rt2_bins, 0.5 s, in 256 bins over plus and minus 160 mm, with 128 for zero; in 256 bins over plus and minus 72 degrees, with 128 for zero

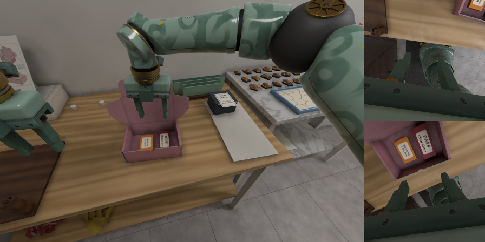R 527 27 1024, 1 0 -100, -16 -99 0, 63. L 398 252 1070, 1 0 -100, 1 -100 0, 50. Base. Head -8 44. Camera 176 -12 1319, 71 -10 -69, -14 -99 0

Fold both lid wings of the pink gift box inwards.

0 143 76 125 128 128 93 110 187 108 110 129 128 93 138 128 128 128 128 128
